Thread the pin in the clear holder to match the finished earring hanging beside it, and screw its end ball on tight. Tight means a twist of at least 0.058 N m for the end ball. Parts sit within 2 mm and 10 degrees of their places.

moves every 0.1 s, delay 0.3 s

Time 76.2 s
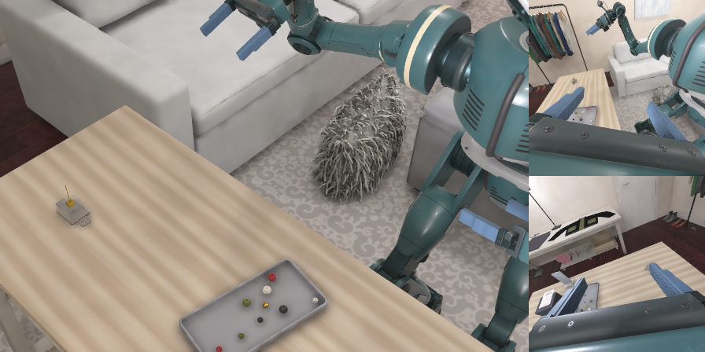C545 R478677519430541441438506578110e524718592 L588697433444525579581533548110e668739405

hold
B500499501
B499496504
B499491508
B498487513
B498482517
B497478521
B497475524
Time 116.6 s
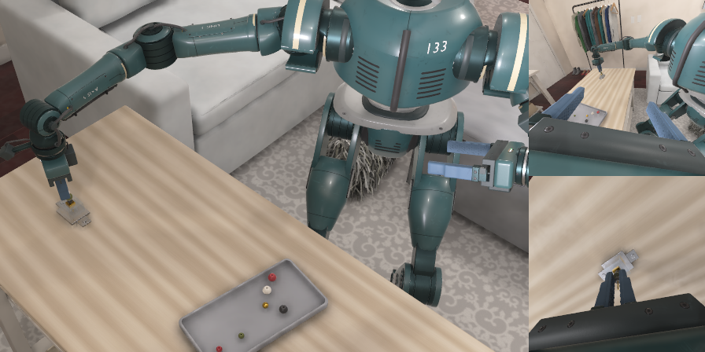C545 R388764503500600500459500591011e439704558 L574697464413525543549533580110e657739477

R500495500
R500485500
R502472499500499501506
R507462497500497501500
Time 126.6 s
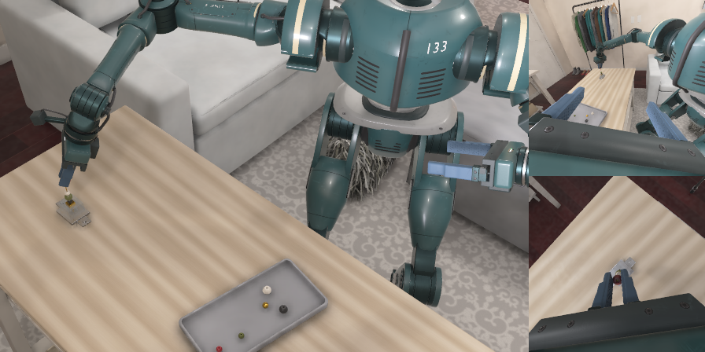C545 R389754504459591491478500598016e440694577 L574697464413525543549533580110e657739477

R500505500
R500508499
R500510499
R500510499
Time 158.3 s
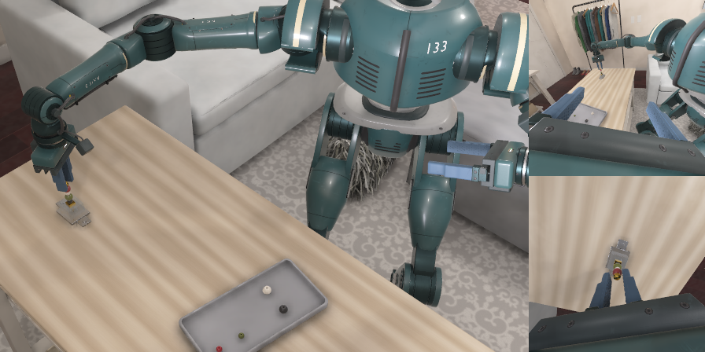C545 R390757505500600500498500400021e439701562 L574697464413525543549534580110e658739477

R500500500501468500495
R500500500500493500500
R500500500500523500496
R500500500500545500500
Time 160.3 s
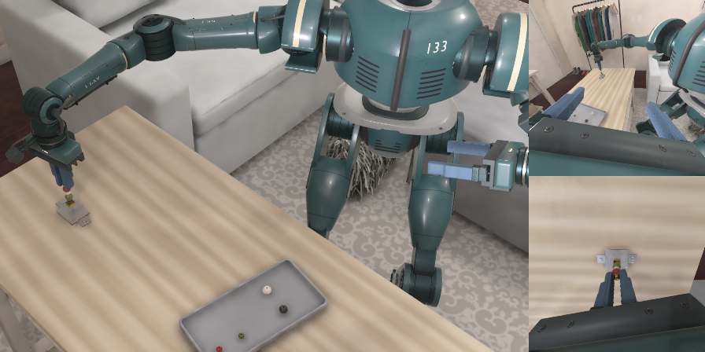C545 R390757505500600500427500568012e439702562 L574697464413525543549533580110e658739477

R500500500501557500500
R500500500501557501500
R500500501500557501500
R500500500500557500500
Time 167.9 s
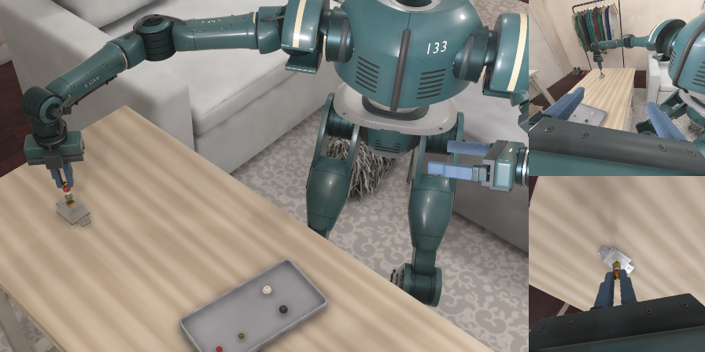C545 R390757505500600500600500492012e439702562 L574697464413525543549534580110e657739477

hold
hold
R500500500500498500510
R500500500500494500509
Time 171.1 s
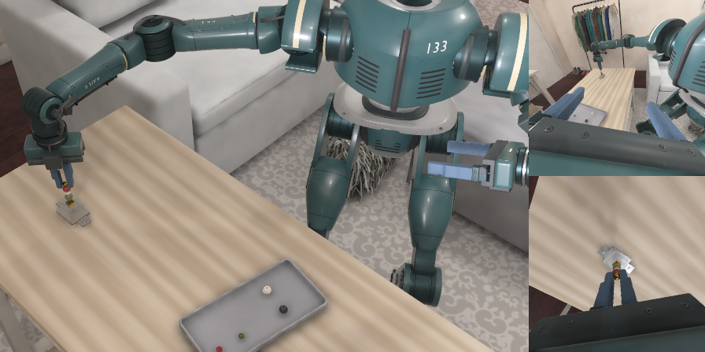C545 R390757505500600500600500490013e439702562 L574697464413525543549533580110e658739477

hold
R500500500500500500505
hold
hold
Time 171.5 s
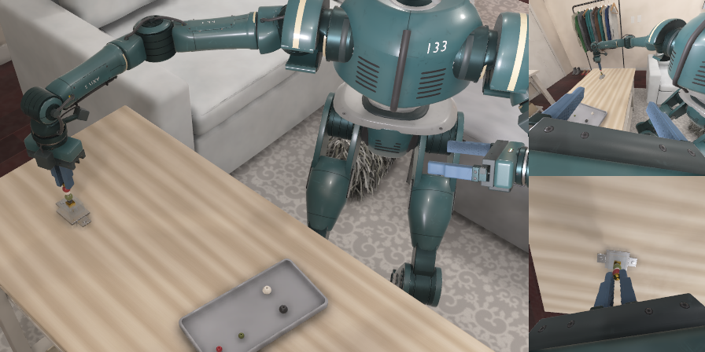C545 R390757505500600500593500462012e439702561 L574697464413525543549533580110e658739477

R500500500500500500512
hold
hold
hold
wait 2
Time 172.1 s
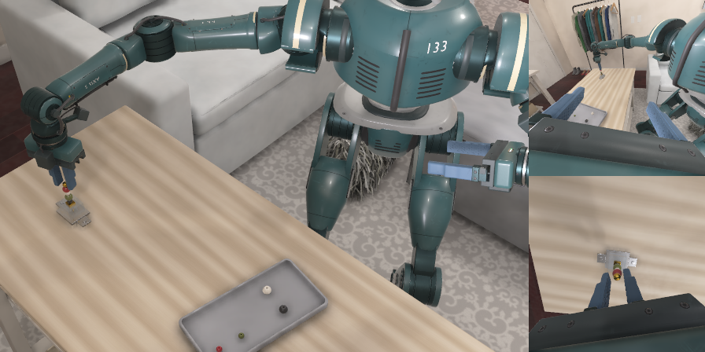C545 R390757505500600500593500462024e439702561 L574697464413525543549533580110e658739477

R500489500500498500526
R501477501500494500500
R507464503500489500500
R516458506500485500500
R526460511500484500500
R534468515500484500500
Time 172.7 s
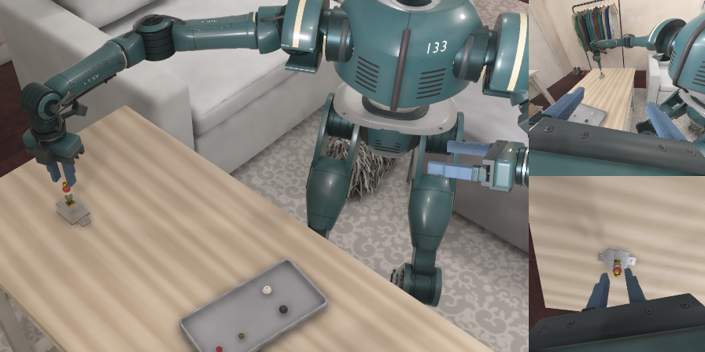C545 R391751505500600500595500468037e439700563 L574697464413525543549533580110e658739477

R530478514500487500500
R522486510500491499500
R512494505500495499500
hold
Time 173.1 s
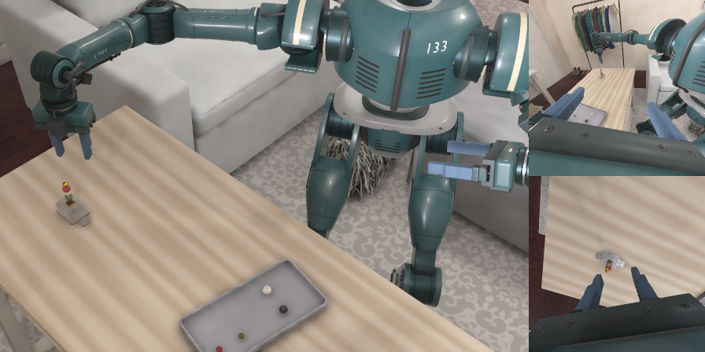C545 R402736510499600500599501490050e440694574 L574697464413525543549534580110e657739477

hold
hold
hold
hold
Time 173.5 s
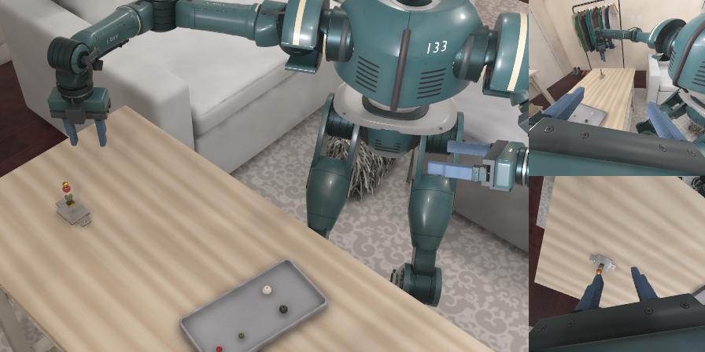C545 R406733512499600500600501496050e440693577 L574697464413525543549533580110e657739477

R499501500
hold
hold
hold
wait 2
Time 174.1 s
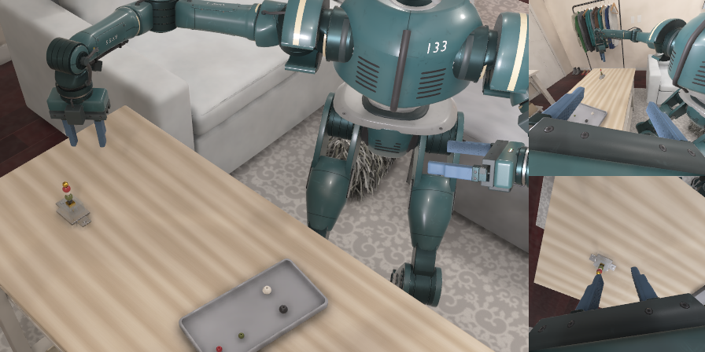C545 R406733512500600500600500496050e440693577 L574697464413525543549534580110e658739477

hold
hold
hold
hold
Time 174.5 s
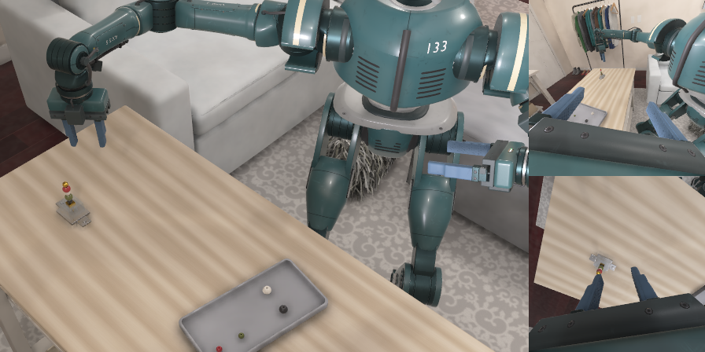C545 R406733512500600500600500496050e440693577 L574697464413525543549533580110e658739477

hold
hold
hold
hold
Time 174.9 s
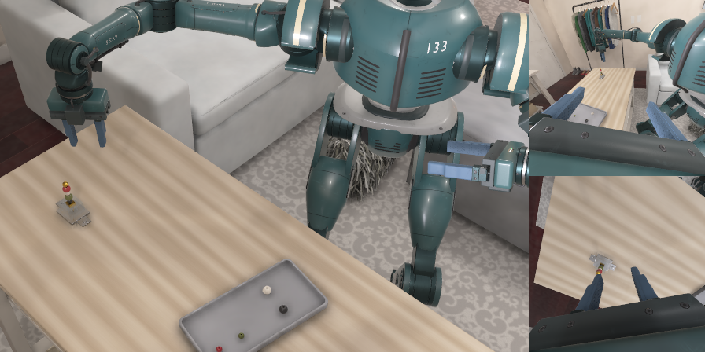C545 R406733512500600500600500496050e440693577 L574697464413525543549533580110e658739477

done
